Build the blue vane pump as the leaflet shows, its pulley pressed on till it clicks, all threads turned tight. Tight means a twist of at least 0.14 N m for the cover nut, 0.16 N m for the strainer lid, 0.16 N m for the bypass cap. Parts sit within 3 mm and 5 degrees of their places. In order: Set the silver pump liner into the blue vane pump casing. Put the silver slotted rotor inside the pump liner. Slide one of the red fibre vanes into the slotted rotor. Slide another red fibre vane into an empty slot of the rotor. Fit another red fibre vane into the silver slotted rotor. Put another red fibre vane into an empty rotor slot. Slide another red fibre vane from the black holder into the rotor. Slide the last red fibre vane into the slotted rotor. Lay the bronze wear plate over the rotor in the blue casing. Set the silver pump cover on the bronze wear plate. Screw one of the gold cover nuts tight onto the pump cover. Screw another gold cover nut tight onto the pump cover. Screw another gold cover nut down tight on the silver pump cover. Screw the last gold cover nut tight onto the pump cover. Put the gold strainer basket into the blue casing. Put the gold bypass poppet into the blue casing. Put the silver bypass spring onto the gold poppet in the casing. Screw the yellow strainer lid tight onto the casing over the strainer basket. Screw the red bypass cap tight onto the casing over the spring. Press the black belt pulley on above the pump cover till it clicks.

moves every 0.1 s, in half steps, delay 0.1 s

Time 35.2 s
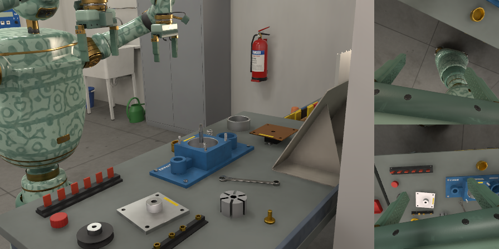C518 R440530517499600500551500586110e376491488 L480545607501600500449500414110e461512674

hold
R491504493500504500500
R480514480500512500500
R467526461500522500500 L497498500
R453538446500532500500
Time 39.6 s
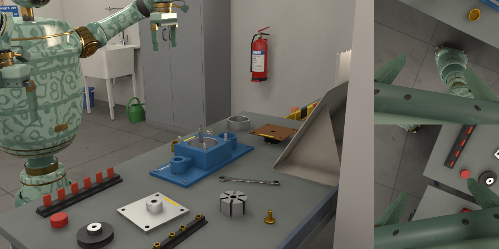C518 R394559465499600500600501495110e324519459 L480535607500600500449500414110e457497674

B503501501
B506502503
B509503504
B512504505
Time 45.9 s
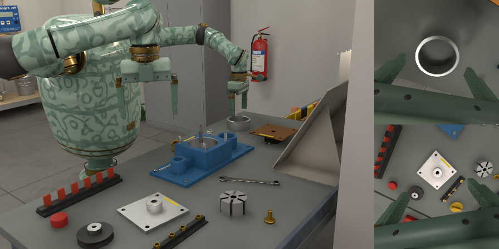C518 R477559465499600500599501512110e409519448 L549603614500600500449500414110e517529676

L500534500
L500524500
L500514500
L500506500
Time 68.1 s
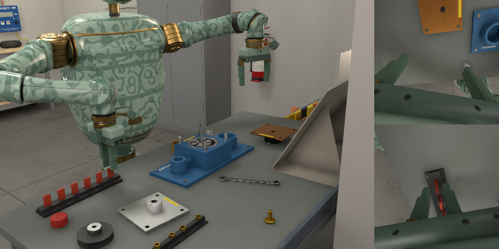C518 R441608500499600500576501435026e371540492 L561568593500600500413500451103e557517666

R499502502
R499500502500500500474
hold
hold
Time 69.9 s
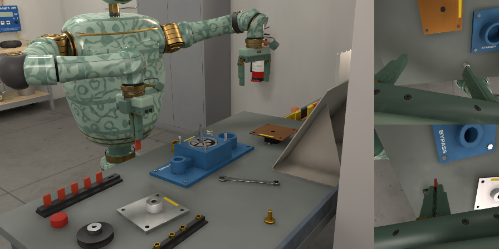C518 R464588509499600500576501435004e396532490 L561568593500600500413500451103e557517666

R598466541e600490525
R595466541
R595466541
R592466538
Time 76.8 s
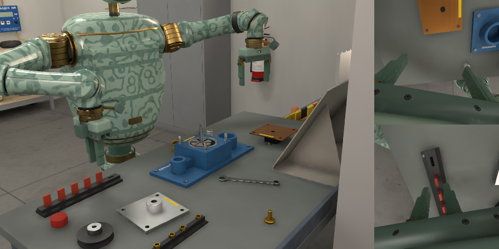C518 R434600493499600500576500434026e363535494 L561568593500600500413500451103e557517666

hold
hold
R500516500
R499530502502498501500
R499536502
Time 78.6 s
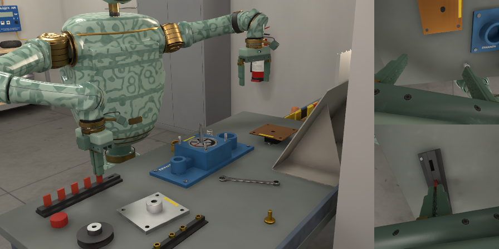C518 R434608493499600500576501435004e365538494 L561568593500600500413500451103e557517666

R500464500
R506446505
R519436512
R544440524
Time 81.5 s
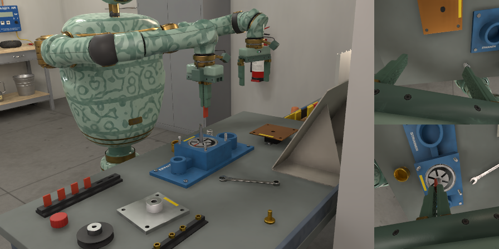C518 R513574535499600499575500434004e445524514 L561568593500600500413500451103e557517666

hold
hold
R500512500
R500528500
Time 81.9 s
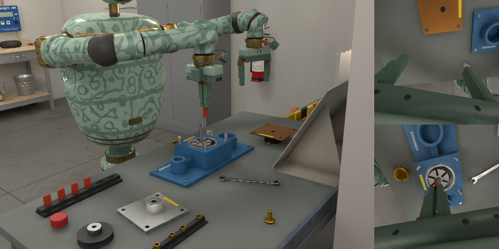C518 R513574535499600500575500434004e445524514 L561568593500600500413500451103e557517666

R500546500
R500556500498498499500
R497560500
R497558500
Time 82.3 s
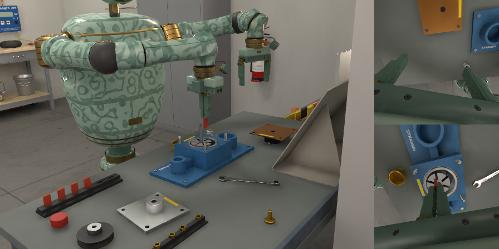C518 R513584535499600499576500435004e445529513 L561568593500600500413500451103e557517666

R499548502
R499540502
R500532500
R500530500
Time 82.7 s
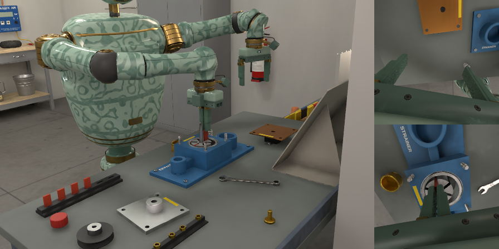C518 R513595535499600499576500435004e445535513 L561568593500600500413500451103e557517666

R500528500
R499526502
R499518502
R499512502
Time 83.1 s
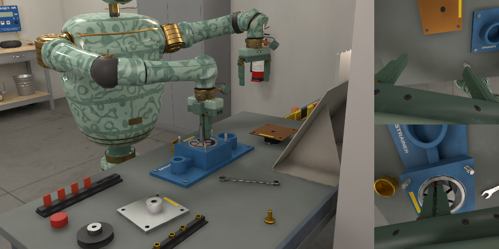C518 R513601535499600499576500435004e445539514 L561568593500600500413500451103e557517666

hold
hold
R498498499
hold
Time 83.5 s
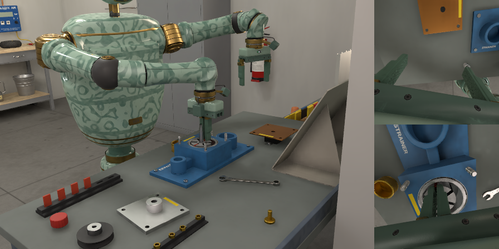C518 R513602535499600499576500435004e445540514 L561568593500600500413500451103e557517666

R500498500500500500510
hold
R499496502
R497480500
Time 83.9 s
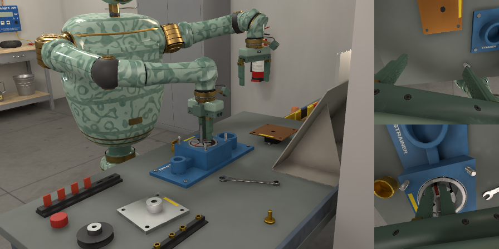C518 R513601535499600499576500435014e445540514 L561568593500600500413500451103e557517666

R497458500
R500428500e496464495
R497410498500500500512
R469426484
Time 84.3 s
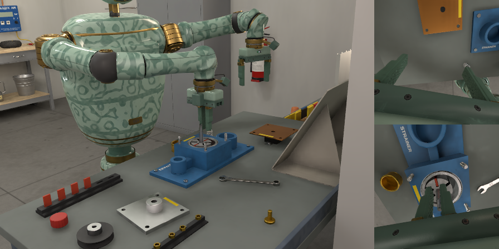C518 R513590535499600499576500435014e445535513 L561568593500600500413500451103e557517666

R440454466
R421482451
R412500447500502500500
R409514447
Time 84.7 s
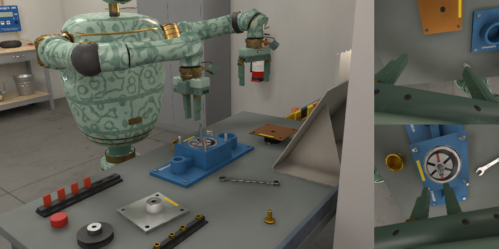C518 R500582528500600499576499435026e435528505 L561568593500600500413500451103e557517666

R408522446
R408524446e405520459
R408526446
R408526446
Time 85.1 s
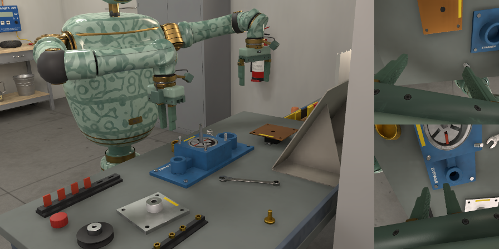C518 R481586517500600499576499434026e416531494 L561568593500600500413500451103e557517666

R408524446
R409522447
R411522448502500501500
R409524447
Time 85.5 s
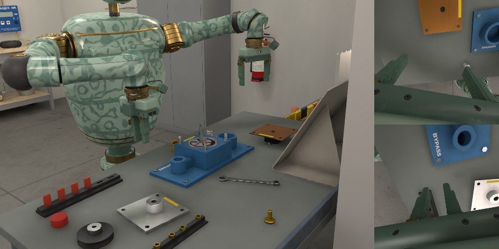C518 R462591505500600499576500435026e395533490 L561568593500600500413500451103e557517666

R411522448
R411522448
R411522448
R415520449
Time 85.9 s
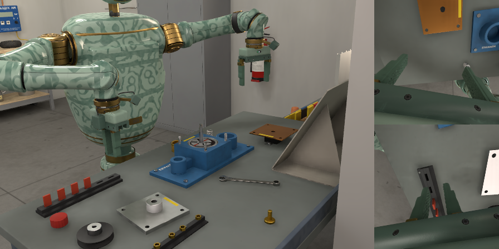C518 R446595496500600500576500435026e374534491 L561568593500600500413500451103e557517666

R422518454
R442514467500502503500
R463508479
R483504489
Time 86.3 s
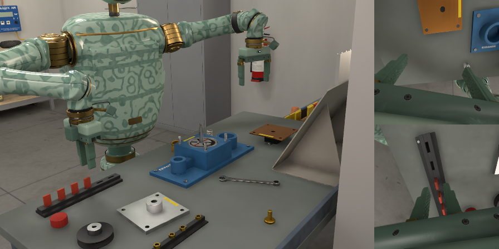C518 R429600486499600501575501434026e359534495 L561568593500600500413500451103e557517666

hold
hold
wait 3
R502498501
hold
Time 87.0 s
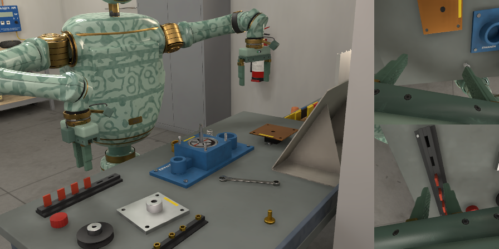C518 R428600485499600501575501434026e358534496 L561568593500600500413500451103e557517666

hold
hold
R500516503498498499500
R500532503
R499536502500498500500
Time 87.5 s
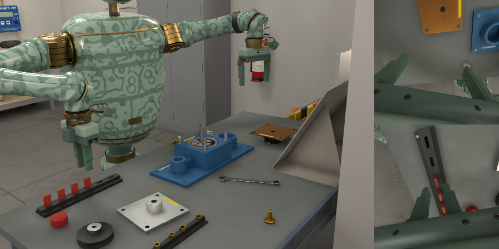C518 R428600485499600500575501434026e358534496 L561568593500600500413500451103e557517666

R500530500
R500522500
R499514502
R499506502
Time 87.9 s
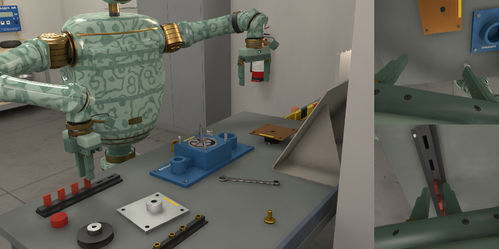C518 R428608485499600500576501435026e359537495 L561568593500600500413500451103e557517666

hold
hold
R500498500500500500474
hold
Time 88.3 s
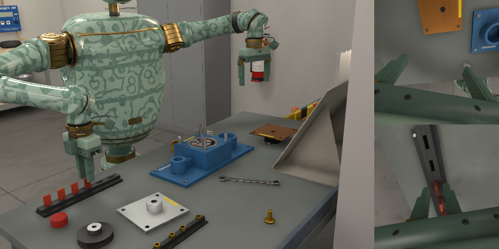C518 R428609485499600500576501435026e359537495 L561568593500600500413500451103e557517666

hold
hold
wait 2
R500484500
R500466500
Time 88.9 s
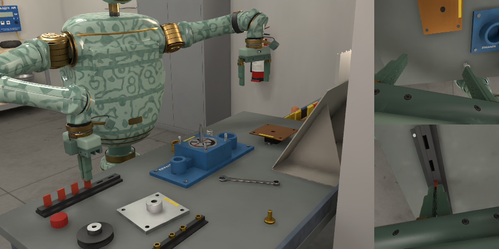C518 R428609485499600500576501435004e359537495 L561568593500600500413500451103e557517666

R506448505500502500500
R517438511500506500500
R541444522500514500500
R567454534500522500500
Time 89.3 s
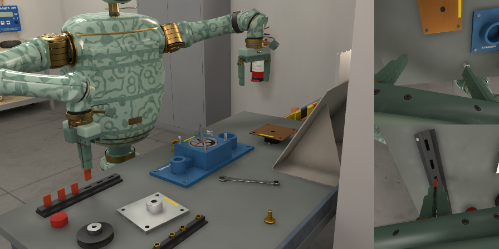C518 R430599486499600500575501433004e359534495 L561568593500600500413500451103e557517666

R585464544500528500500
R593468547501532498500
R595472551501534498500
R596472549500534500500
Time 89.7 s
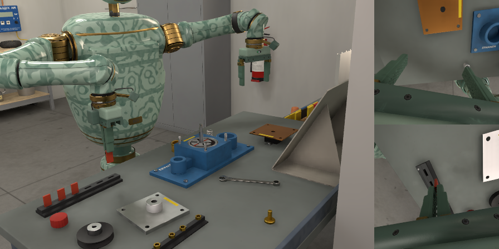C518 R444591493499600500563501422004e375533491 L561568593500600500413500451103e557517666

R596472549500532500500
R596470549500532500500
R596470549500532497500
R594470548500534497500
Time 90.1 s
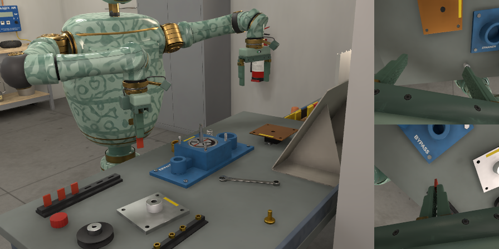C518 R467585504498600500539501408004e397532490 L561568593500600500413500451103e557517666

R593470550500534500500
R595470551500532500500
R596472549498532499500
R594472548500532497500e594494548
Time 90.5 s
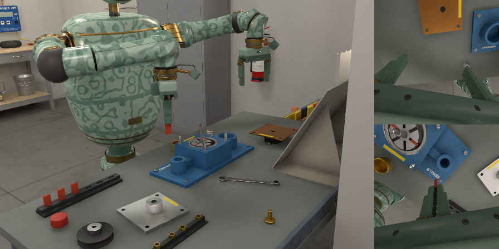C518 R484579513498600500518500402004e419529495 L561568593501600500413500451103e557517666

R594476548500532497500e591496556
R593484547498532499500e585494564
R582494541498528499500
R564500532500522497500
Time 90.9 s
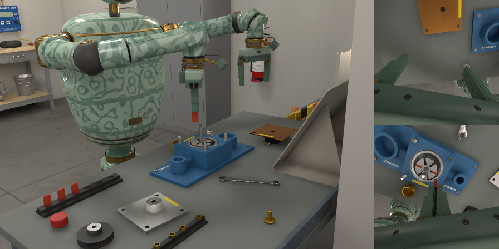C518 R507574525498600500492500400004e439527508 L561568593500600500413500451103e557517666

R535504517500512497500
hold
R498500499
hold
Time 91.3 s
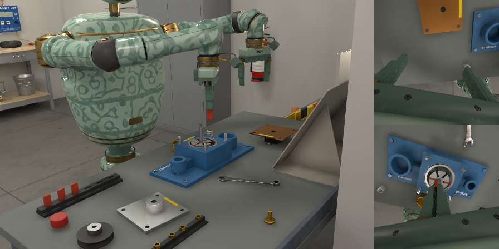C518 R516574529499600499481499402004e446527515 L561568593500600500413500451103e557517666

R500502500
R500512500
R500526500
R498544499
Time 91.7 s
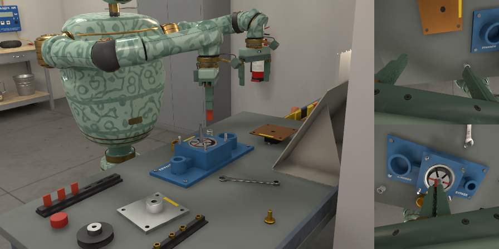C518 R516575529499600499481499402004e446528515 L561568593500600500413500451103e557517666

R498556499
R499560502
R499558502
R499548502500500500500
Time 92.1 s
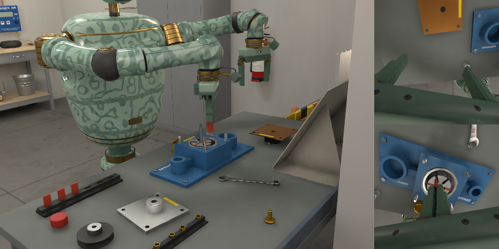C518 R516586529499600499482499402004e446535515 L561568593500600500413500451103e557517666

R500538500
R500532500
R500530500
R499528502
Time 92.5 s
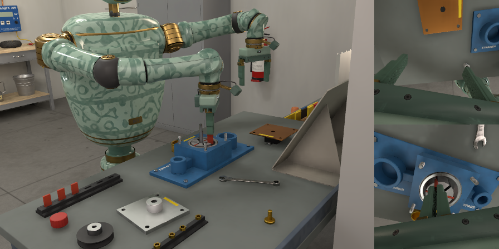C518 R516595529499600499482499402004e446540516 L561568593500600500413500451103e557517666

R499526502
R499518502e498520503
R497512500
hold
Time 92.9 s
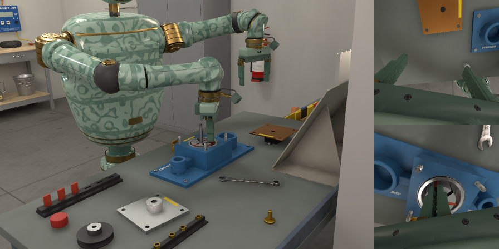C518 R516601529499600500482499402004e446544516 L561568593500600500413500451103e557517666

hold
hold
R500498500500500500510
hold
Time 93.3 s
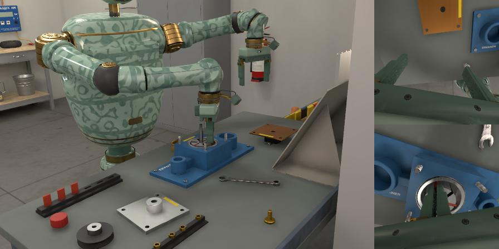C518 R516601529499600499482499402004e445545516 L561568593500600500413500451103e557517666

hold
R499500502
R499488502
R499466502
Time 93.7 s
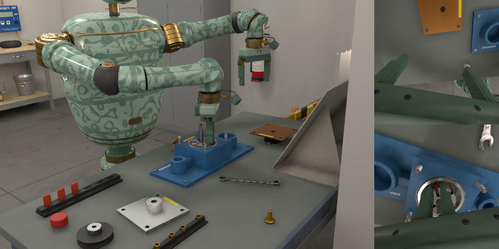C518 R516601529499600500482499402014e446545516 L561568593500600500413500451103e557517666

R498436499
R496410499
R479414488500492500512
R447442471500482500500
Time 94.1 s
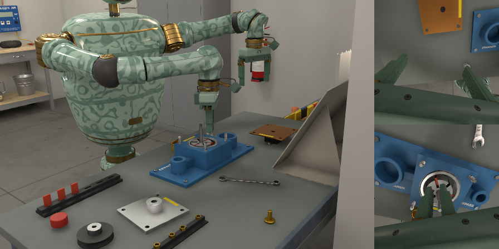C518 R516589529499600499482499402014e446537515 L561568593500600500413500451103e557517666

R419476455500476500500
R404500448502472501500
R401514445502470501500e406512439
R399520447502468501500e404514448
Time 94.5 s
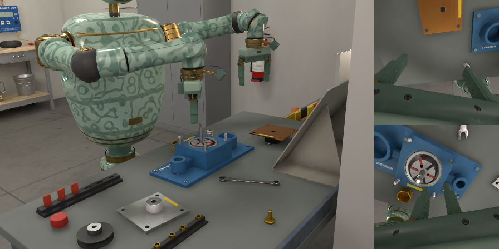C518 R501582521500600499497499400026e432532503 L561568593500600500413500451103e557517666

R401522445499468502500e400510455
R401522445499468502500
R399524447500468503500
R399524447502470501500
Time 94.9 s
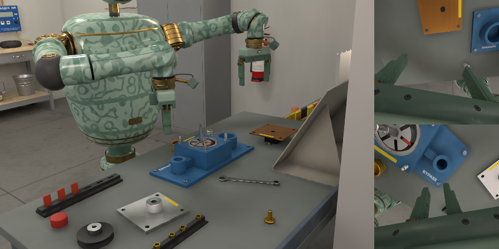C518 R481586510500600499520499402026e411535493 L561568593500600500413500451103e557517666

R399524447502470501500
R401522445499470502500
R402522447499470502500
R404520448500470500500
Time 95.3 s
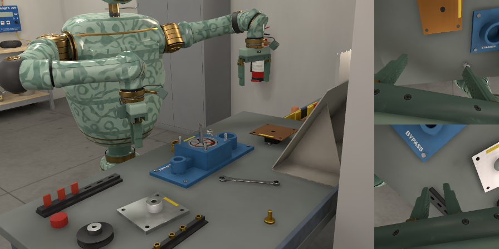C518 R462591500500600500539500408026e388535489 L561568593500600500413500451103e557517666

R402522447502470501500
R401522445500468503500
R404520448499470502500
R408518449500472500500
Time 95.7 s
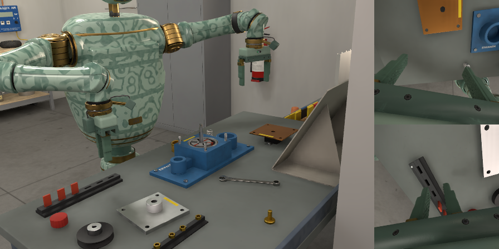C518 R439596487499600501561501421026e368534492 L561568593500600500413500451103e557517666

R424516458500476500500
R447512471499482502500
R469506484499490502500
hold
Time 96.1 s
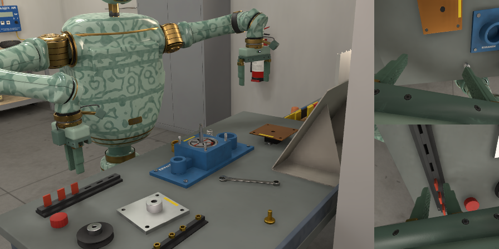C518 R424599479500600501573501432026e355533497 L561568593500600500413500451103e557517666

hold
hold
R500516500
R500530500500498500500
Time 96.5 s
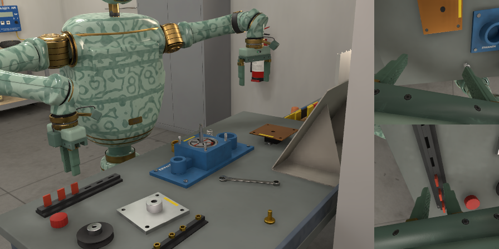C518 R421600478499600500575501434026e354533497 L561568593500600500413500451103e557517666

R499536502
R499530502
R499524502
R500514500
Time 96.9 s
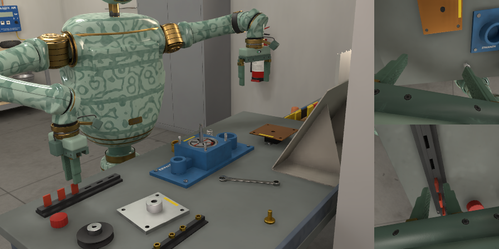C518 R421607478499600501576501435026e355535497 L561568593500600500413500451103e557517666

R500506500
hold
hold
R499500502500500500474
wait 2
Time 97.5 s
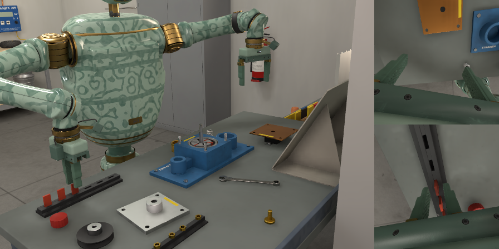C518 R421609478499600500576501435026e355536497 L561568593500600500413500451103e557517666

R500498500
hold
hold
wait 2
R500482500
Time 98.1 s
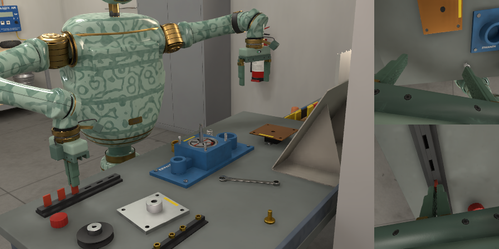C518 R421609478499600500576501435004e355536497 L561568593500600500413500451103e557517666

R502464501
R506446505500502500500
R517438514500506500500
R542444530500516500500
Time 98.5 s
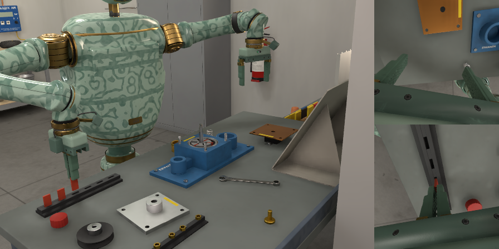C518 R422602478499600500575501434004e354534497 L561568593500600500413500451103e557517666

R568458546500526500500
R583470557500530500500
R590474560500532500500
R592474564501534498500
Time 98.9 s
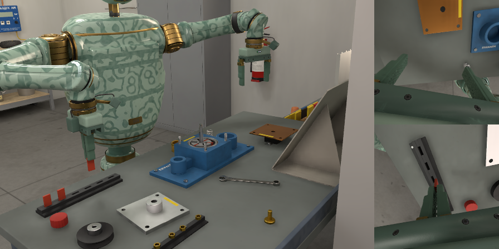C518 R435593486499600500564501423004e364532493 L561568593500600500413500451103e557517666

R592474564501534498500
R592474564500534500500
R593474563500534500500
R593474563501534498500
